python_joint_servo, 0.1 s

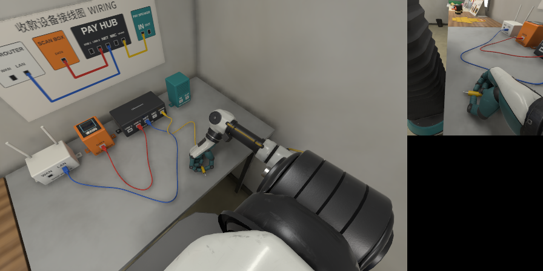R joints -3 41 100 88 -89 -40, 297 -278 -3, -43 28 -86, 53 85 1, 5, tips 18 28 106, 19 53 108, 7 43 74, -10 40 66, -22 40 59. Torso joints 387. Base. Head -43 52. Camera 53 -56 662, 44 -42 -79, -68 -74 1
arm.servo_j([-0.058, 0.715, 1.747, 1.530, -1.554, -0.693])
arm.gripper.move(0.005)
arm.move_thumb(0.018, 0.028, 0.106)
arm.move_index(0.019, 0.053, 0.108)
arm.move_middle(0.007, 0.043, 0.074)
arm.move_ring(-0.010, 0.040, 0.066)
arm.move_little(-0.022, 0.040, 0.059)
torso.move(0.387)
base.move(0.000, 0.000, 0.000)
head.move(-0.745, 0.901)

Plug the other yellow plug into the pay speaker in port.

arm.gripper.move(0.003)
arm.move_thumb(0.017, 0.031, 0.106)
arm.move_index(0.019, 0.052, 0.107)
arm.move_ring(-0.010, 0.040, 0.065)
arm.move_little(-0.021, 0.040, 0.059)
